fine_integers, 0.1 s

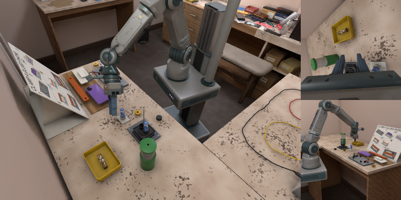R 559 278 963, 23 62 -75, 8 -78 -62, 32. Camera 645 785 1532, -32 -63 -70, -90 43 3
55880,27754,96263,-24408,-37,-3213,3225

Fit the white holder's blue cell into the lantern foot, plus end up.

52615,24085,96308,-24430,-4491,-5902,3225
